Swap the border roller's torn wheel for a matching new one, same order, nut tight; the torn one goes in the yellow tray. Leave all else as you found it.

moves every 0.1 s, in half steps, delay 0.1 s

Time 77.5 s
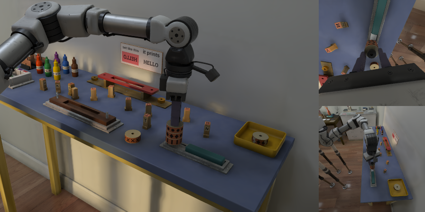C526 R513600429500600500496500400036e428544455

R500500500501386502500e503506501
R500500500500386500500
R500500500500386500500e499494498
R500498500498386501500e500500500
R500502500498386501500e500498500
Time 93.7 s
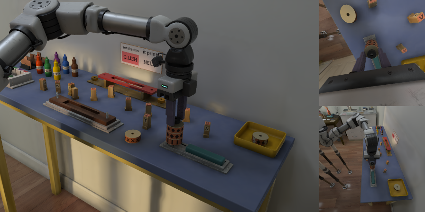C526 R513600429500600500562500579036e427542454

hold
hold
hold
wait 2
R500500500500546500500
R500500500500592500500e506532511
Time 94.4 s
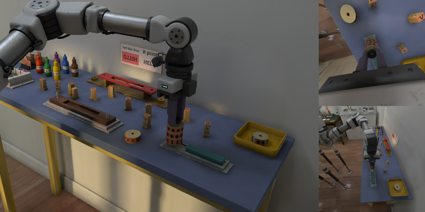C526 R513600429500600500564500577024e427542454

R500500500502610499500
R500500500502612499500
R500500500502612499500
R500500500502612499500
R500500500502612499500
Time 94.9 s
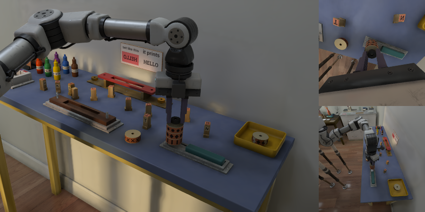C526 R513600429500600500599500489024e428549456

R500500500502612499500
R500500500502612499500
R500500500500614500500e506528504
R500500500500614500500
R500500500502612499500
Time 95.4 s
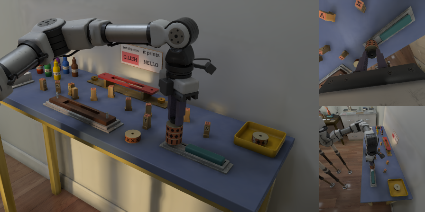C526 R513600429499600500542500409024e430555458

R500500500501612497500
R500500500499612498500e498498501
R501500502499612498500e496488500
R500500500501612497500
R500500500501614497500
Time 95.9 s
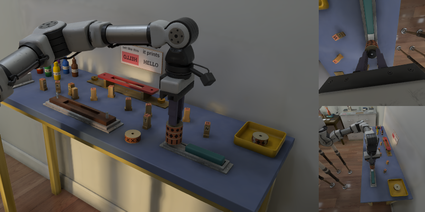C526 R513600429499600500446499416024e430556458

R502500499502614499500e500500500
R502500499502612499500e499490498
R502500499501612497500
R501500502499612498500
R501500502499612498500
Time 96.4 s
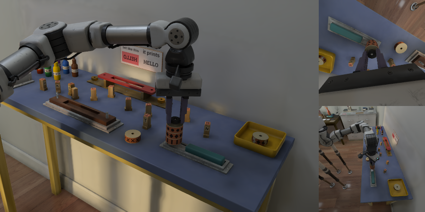C526 R513600429499600500400499502024e430557458

R502500499499612498500e496490500
R502500499501614497500
R500500500501614497500e498500501
R500500500500608500500
R500500500500590500500
